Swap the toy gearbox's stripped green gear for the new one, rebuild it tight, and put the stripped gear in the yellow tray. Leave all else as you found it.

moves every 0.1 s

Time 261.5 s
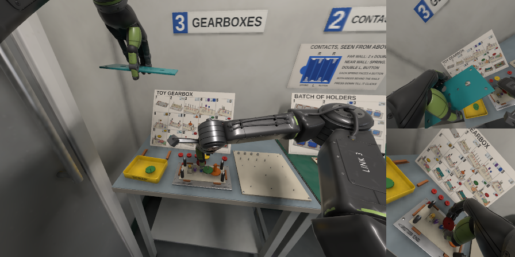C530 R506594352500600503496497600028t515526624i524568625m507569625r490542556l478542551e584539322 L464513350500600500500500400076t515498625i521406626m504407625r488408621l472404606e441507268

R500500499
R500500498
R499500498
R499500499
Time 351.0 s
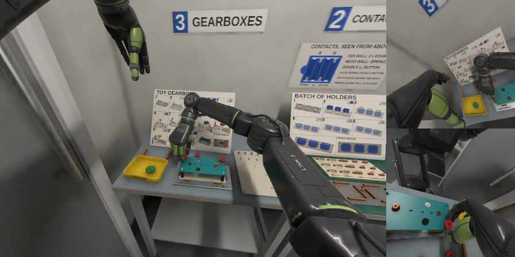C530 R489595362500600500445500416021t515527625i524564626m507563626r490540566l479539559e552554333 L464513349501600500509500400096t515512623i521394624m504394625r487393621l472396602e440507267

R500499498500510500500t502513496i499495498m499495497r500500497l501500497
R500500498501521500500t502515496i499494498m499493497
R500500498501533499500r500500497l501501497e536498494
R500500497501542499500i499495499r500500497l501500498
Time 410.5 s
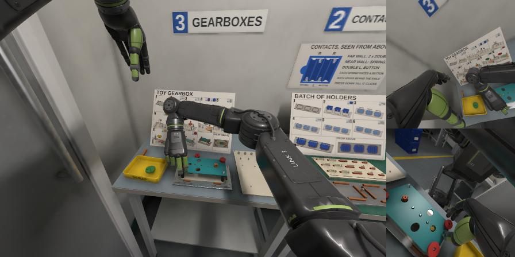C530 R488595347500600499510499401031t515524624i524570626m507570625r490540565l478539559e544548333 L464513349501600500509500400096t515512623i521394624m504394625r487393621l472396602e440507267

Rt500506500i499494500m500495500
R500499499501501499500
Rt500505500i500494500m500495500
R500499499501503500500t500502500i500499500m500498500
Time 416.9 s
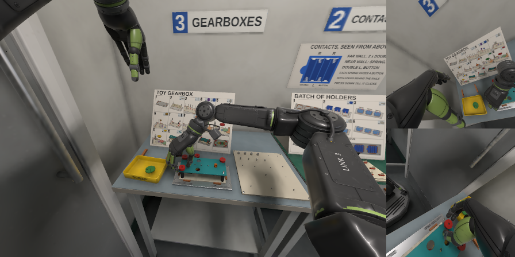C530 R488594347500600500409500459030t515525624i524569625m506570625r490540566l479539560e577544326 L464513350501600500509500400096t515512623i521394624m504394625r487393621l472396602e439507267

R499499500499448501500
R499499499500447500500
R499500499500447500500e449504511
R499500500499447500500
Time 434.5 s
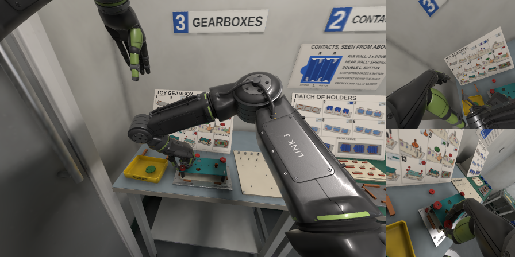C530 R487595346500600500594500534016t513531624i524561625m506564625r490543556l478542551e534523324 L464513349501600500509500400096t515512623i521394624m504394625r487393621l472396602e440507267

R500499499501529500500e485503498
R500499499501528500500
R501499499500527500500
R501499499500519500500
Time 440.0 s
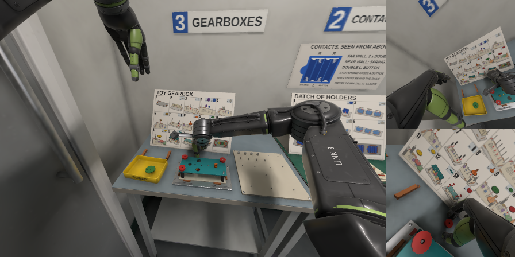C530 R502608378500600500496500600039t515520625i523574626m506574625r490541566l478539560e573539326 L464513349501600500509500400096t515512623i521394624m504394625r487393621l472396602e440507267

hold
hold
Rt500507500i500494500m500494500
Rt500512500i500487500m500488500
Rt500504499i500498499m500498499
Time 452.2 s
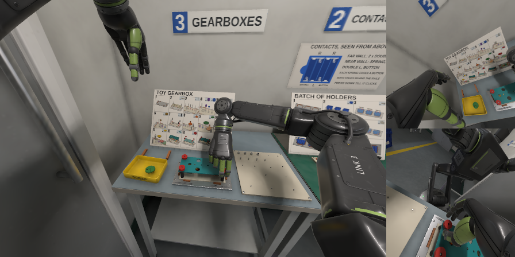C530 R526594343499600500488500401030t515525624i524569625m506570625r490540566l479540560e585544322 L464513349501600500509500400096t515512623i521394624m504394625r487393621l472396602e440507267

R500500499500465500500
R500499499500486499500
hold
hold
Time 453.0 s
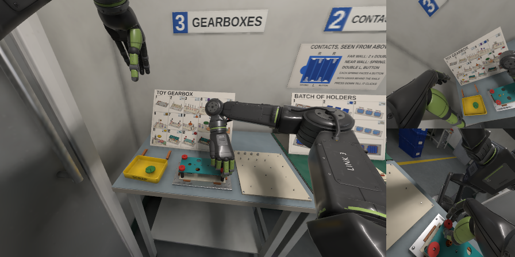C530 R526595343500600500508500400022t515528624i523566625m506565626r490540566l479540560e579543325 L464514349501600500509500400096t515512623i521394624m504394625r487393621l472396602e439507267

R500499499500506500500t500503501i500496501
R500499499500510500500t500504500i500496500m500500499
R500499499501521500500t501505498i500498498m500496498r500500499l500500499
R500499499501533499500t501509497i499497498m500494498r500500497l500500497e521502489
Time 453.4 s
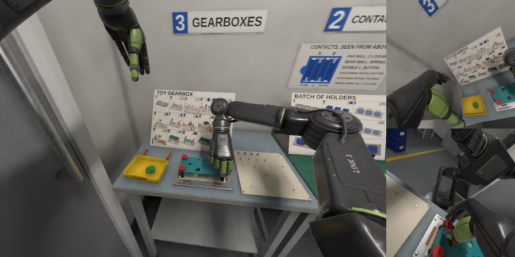C530 R526595343500600500484500401019t515530624i524564625m506564625r490540566l479540559e583544323 L464514350501600500509500400096t515512623i521394624m504394625r487393621l472396602e440507267

R500499498501544499500t502511496i499496498m500492497
R500498498501551500500t502512496i499494498m500492497r500500497
R500498498502554500500t502514496i499493498m500491497r500500497l501500498e540509472
R499498498502554500500t502516495i499493498l501501498
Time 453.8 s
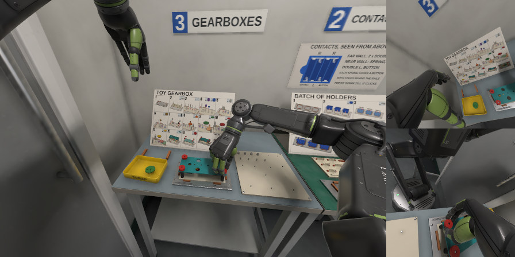C530 R526595343501600500427501432017t515531624i524563625m506563625r490540562l479540556e597546314 L464513349501600500509500400096t515512623i521394624m504394625r487393621l472396602e439507267

R499498498501554500500m500491496r500500497l501501498
R499498498501554500500r500500497l500500498
R499498498502551499500l500500498
R499498498502548499500m499492497r500501497l500500498
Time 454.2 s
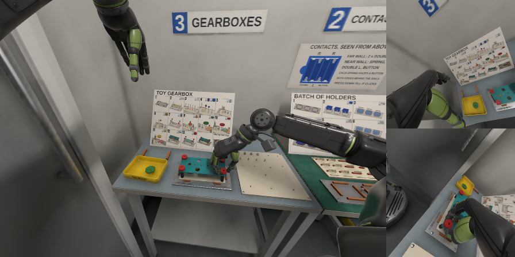C530 R527594343501600500401501513017t515531624i524563625m506563625r490540559l479540553e610553301 L464514350501600500509500400096t515512623i521394624m504394625r487393621l472396602e439507267

R498498499502546500500
R498498499501545500500l500501498
R499498499501545500500
R499498499501545499500r499501499e496492504
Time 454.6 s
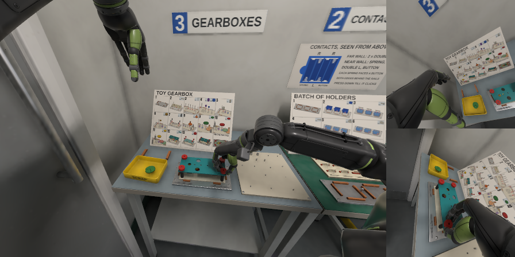C530 R526594343500600500431500572017t515531624i524563625m506563625r490541557l478541551e614555297 L464514350501600500509500400096t515512623i521394624m504394625r487393621l472396602e439507267

R498498499501546499500
R499498500502548499500
R499499500502549499500r500502499
R498498500502551499500
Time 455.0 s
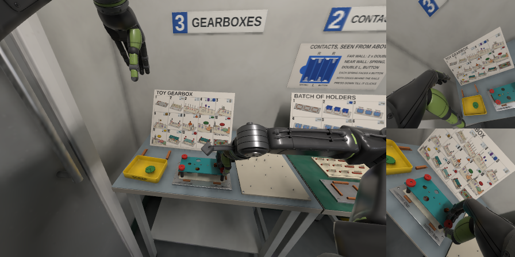C530 R526594343500600500485500599017t515531624i524563625m505563625r490542556l478541551e606547306 L464513350501600500509500400096t515512623i521394624m504394625r487393621l472396602e439507267

R498498499501553499500
R499499500501555499500e448471533
R499499500501555498500e448471526
R499498500501555498500e450471518
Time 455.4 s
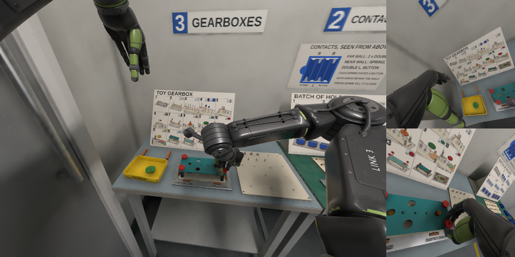C530 R525595343499600500569500573017t515531624i523563625m505563625r490543556l478541551e585534319 L464514350501600500509500400096t515512623i521394624m504394625r487393621l472396602e439507267

R499499500501555498500e454473511
R499498500501549499500e465480506
R500498499500538499500e475486503
R500498499500530500500e482489501
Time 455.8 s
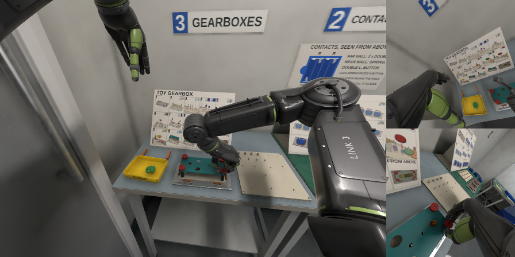C530 R525595343500600501599500516017t515531624i523563625m505563625r490543556l478541551e570526322 L464514350501600500509500400096t515512623i521394624m504394625r487393621l472396602e440507267

R499499499500527500500e484488499
R499499499500522500500e483482495
R500498499500512500500
hold
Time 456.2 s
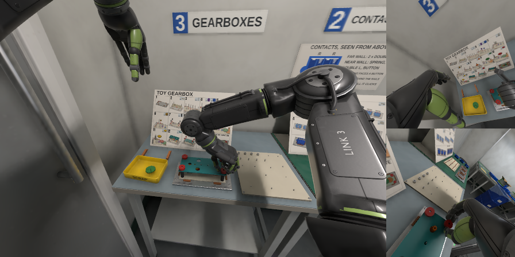C530 R525595343500600501600500490017t515531624i523563625m505563625r490543556l478541551e564520321 L464514350501600500509500400096t515512623i521394624m504394625r487393621l472396602e440507267

Rt502513496i499495499
Rt502510497i499496499m501493497
R499498499500497500500t501506499i500498500m500496499
R499498499500491500500t500501500i500499500m500499500
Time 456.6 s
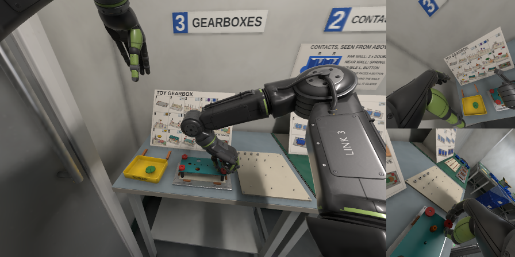C530 R525595343500600500600500492018t515530624i523563625m506563625r490543556l478541551e564520321 L464514350501600500509500400096t515512623i521394624m504394625r487393621l472396602e440507267

R499498499500479500500t500498500i500502500m499502500e504495496
R500498499499463500500t499496500i500504500m500504500
R500498499499451500500
R500498498499448500500t500498500i500502500
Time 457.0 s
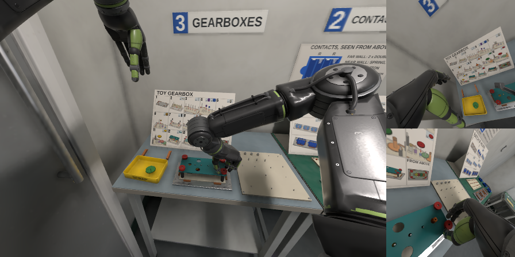C530 R525595343500600500591500542025t515527624i524567625m506567626r490543556l478541551e571519318 L464514350501600500509500400096t515512623i521394624m504394625r487393621l472396602e440507267

R500498497499448501500m500502500r500499501l500500501e543516489
R499499497498447501500t500499500i500501500r500498504l500499503e553533489
R499499498499447500500t500498500e558547486
R500499499499448500500i500502500m501501500r500498506l501498505e557552479
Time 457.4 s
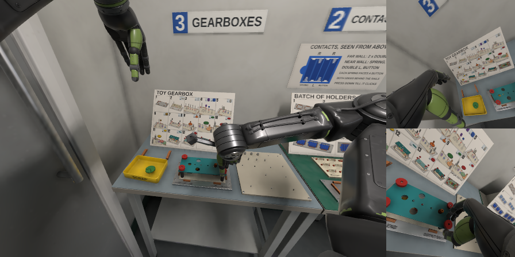C530 R525594343500600500524500597028t515525624i524568625m506569626r490541559l478540554e592531313 L464513350501600500509500400096t515512623i521394624m504394625r487393621l472396602e440507267

R500499499499449501500r500500504l500500504
R500499499499450501500r500500504l500500503
R500499498499451501500r500500502l500500502
R500499499499453501500r500500502
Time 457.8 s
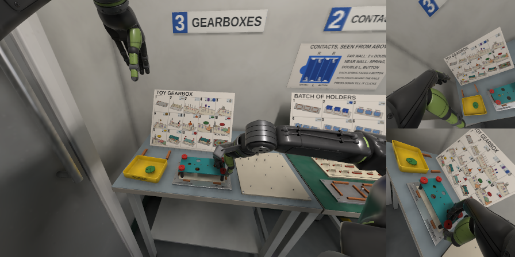C530 R526593343501600500452500588030t515525624i524569625m507569626r490541564l478540558e610549301 L464513350501600500509500400096t515512623i521394624m504394625r487393621l472396602e439507267

R500499500498455501500r500500502
R500499500498456501500l501500501
R500499499499456501500r500499501
R500499499499455501500
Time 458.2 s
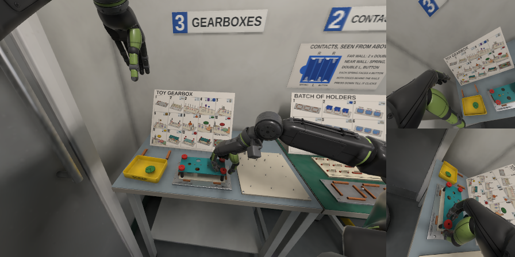C530 R526594343501600500412501547030t515525624i524569625m507569626r490541566l479540559e613554297 L464513350501600500509500400096t515512623i521394624m504394625r487393621l472396602e439507267

R500499500499453501500
R500499500499451501500
R500499499499448501500
R499499499499447501500e471483530
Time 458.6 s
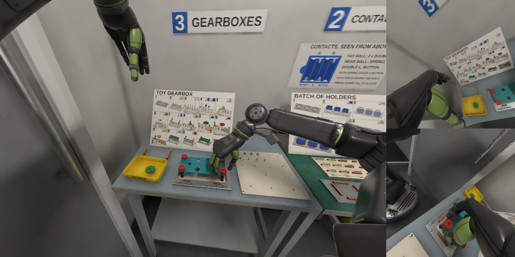C530 R526594343501600501406501467030t515525624i524569625m507569626r490540566l479540559e607550305 L464513350500600500509500400096t515512623i521394624m504394625r487393621l472396602e439507267

R499499500499447501500
R500499500499447501500
R500499499499447500500e462492528
R499499499499447500500e460489525
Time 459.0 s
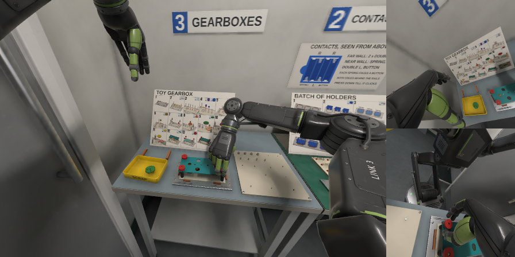C530 R526594343500600500458500409030t515525624i524569625m507569626r490540566l479540559e591544318 L464513350501600500509500400096t515512623i521394624m504394625r487393621l472396602e439507267

R499499499499447500500e460487521
R500500499499454500500
R500499499500474499500
R500499499501492499500
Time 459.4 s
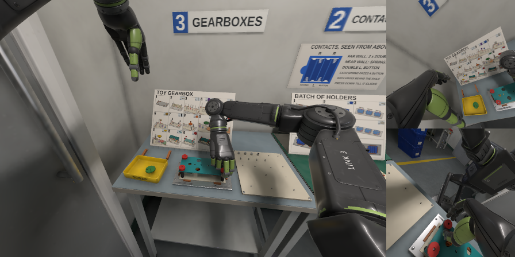C530 R526595343500600500509500400030t515525624i524569625m507569626r490540566l479540559e579541325 L464513349501600500509500400096t515512623i521394624m504394625r487393621l472396602e440507267

hold
R500499499500500500500
R500499499
hold
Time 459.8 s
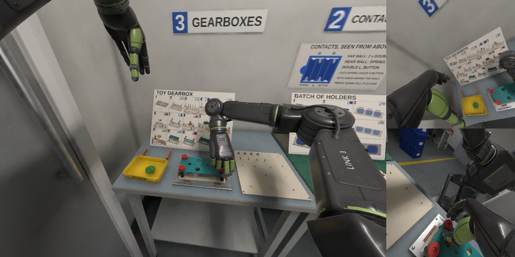C530 R526595343500600500510500400030t515525624i524569625m507569626r490540566l479540559e579541325 L464513349501600500509500400096t515512623i521394624m504394625r487393621l472396602e440507267

Rt500504500i500496500m500494499
hold
R499499499i500495500m500495500
R499499499501502500500t500503500i500495500m500501500
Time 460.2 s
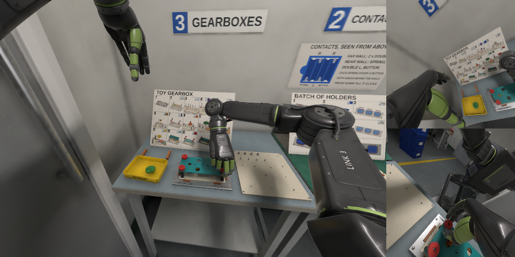C530 R526595343500600500509500400022t515528624i524565625m507565626r490540566l479540559e579541325 L464513349501600500509500400096t515512623i521394624m504394625r487393621l472396602e440507267

R499499499501504500500t500503500m500501500
R500499499500506500500t500503500i500499500
R500499499500512500500i500498499m500497499
R500499499501523500500t501508498i499495498m499494498r500501498l500500499e514500493
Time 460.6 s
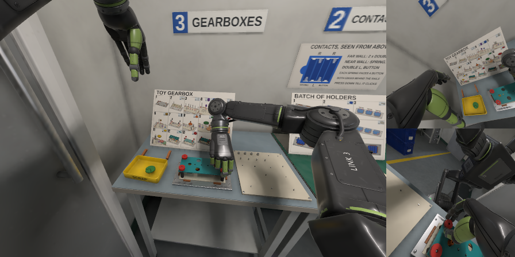C530 R526595343500600500494500400020t514530624i524563625m507565625r490540566l479540559e581542324 L464513350501600500509500400096t515512623i521394624m504394625r487393621l472396602e440507267

R500499498501535499500t502512497i499492498m499492498r500500497l500500497
R500498498501545499500i499494498m500494498r500500497
R499499498501551500500t503512496i499493498r500500497l501500498e538508476
R499499499502554500500t503514496m500494498r500500497l501501498
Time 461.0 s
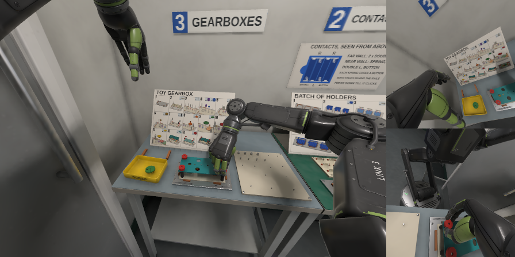C530 R526594343501600500431501427017t515531624i524562625m507564625r490540562l479540556e593543317 L464513349501600500509500400096t515512623i521394624m504394625r487393621l472396602e440507267

R500498498502555500500t503516495i498492498m499493498r500500497l501501498
R499498498501555500500t502515495r500500497l500500498
R499499498501553499500r500501497l500500498e530515469
R499499499501550499500t502516495m500493497l500500498
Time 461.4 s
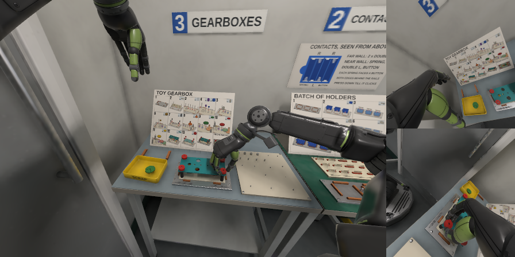C530 R526594343501600500400501499017t515531624i524562625m506563625r490541558l479540553e608550303 L464514350501600500509500400096t515512623i521394624m504394625r487393621l472396602e439507267

R499499499501548500500i499491497r500501498l500501498
R499498499502546500500
R499498499502545499500r499501499
R499499499501544499500
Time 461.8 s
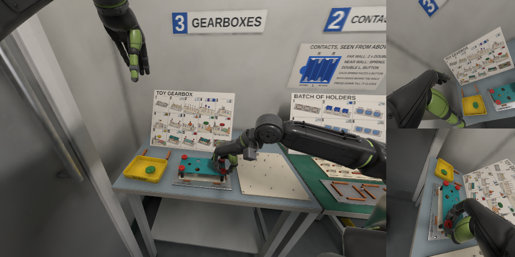C530 R526594343500600500422500562017t514531624i524562625m506563625r490542557l479541552e614555297 L464514350501600500509500400096t515512623i521394624m504394625r487393621l472396602e439507267

R498499500501544499500
R499498500501545499500r500501499l500501499
R499498500502547499500
R499498500502549499500
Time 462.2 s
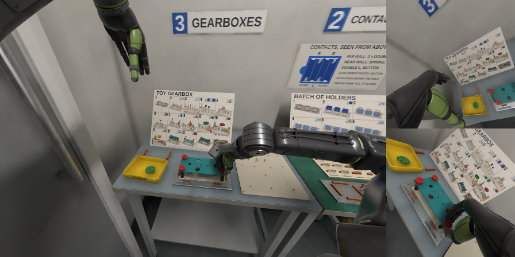C530 R526594343500600500469500595017t514531624i524561625m506563625r490542556l478542551e609550303 L464514350501600500509500400096t515512623i521394624m504394625r487393621l472396602e439507267

R498499500501551500500
R498499500501553499500e452467535
R499498500502555498500
R499498500502555498500e448471525
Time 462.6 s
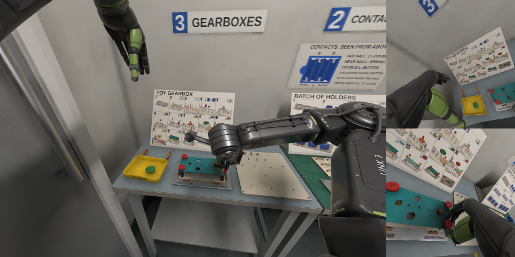C530 R525594343500600501545500589017t514531624i524561625m506563625r490542556l478542551e590537318 L464513350501600500509500400096t515512623i521394624m504394625r487393621l472396602e440507267

R499500499501555499500e452473517
R500499500501555499500e456473510
R500498500500548499500e467481506
R500498499500536499500t505516494r500501500e477487502
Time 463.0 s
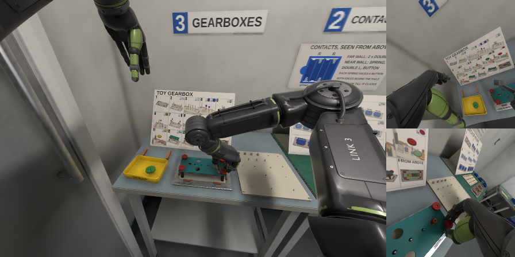C530 R525595343500600501595500532017t513531624i524561625m506564625r490542556l478542551e572527323 L464514350501600500509500400096t515512623i521394624m504394625r487393621l472396602e440507267

R500499499500528500500e484490500
R499498499500525500500e487491500
R499498499500522500500e483481495
R500499499500513500500t503515495m500493497
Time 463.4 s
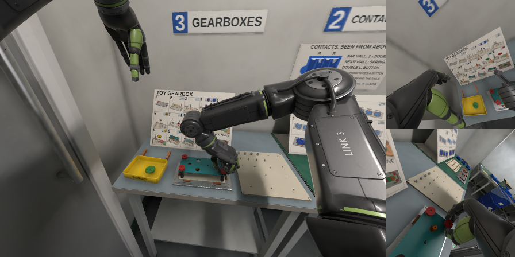C530 R525596343500600500600500494017t515531623i524562625m506564625r490543556l478542551e565521322 L464514349500600500509500400096t515512623i521394624m504394625r487393621l472396602e439507267

Rt503514496m500494497e495492496
Rt503511497i498494498m500495498
Rt503510497m500496498
R499498499500498500500t502507498i499496499m500497499
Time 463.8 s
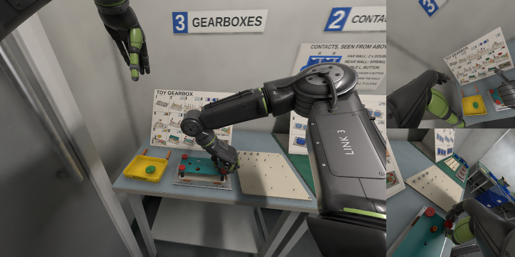C530 R525595343500600500600500491017t515531623i524562625m506564625r490543556l478542551e564519321 L464513350501600500509500400096t515512623i521394624m504394625r487393621l472396602e440507267

R499498499500492500500t500502500i500499500m500499500
R499498499500482500500t500499500i501501500m500501500
R500498499499466500500t500497500i501503500m500504500
R500498499499453500500t500496500i500504500m500504500
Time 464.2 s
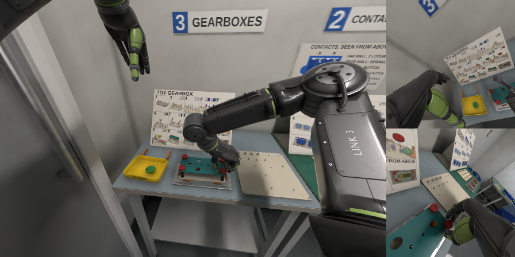C530 R525595343500600500596500529023t515528624i525565625m506567625r490543556l478542551e567518319 L464513350501600500509500400096t515512623i521394624m504394625r487393621l472396602e440507267

R500498498499448501500i500503500
R500498497499448501500e542514490
R499499497499448500500i500502500r500500503l500499501e550529491
R499499498498447500500t500499500m500501500r500497506l501498505e556543487
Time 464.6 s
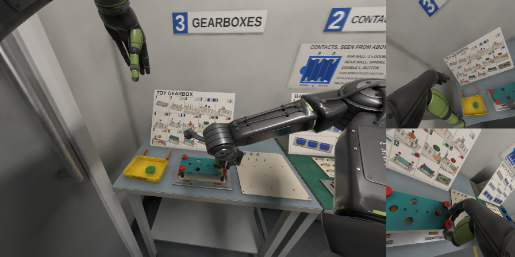C530 R525594343500600500546500589027t515526624i524568625m506568625r490543558l478542551e584525316 L464513350501600500509500400096t515512623i521394624m504394625r487393621l472396602e440507267

R499499499498447501500i499502500r500499504l500498504e558553480
R500499499499448501500t500499501r500498505l501498506
R501499498499450501500r500499505
R500498498499451501500r500498503l501499504
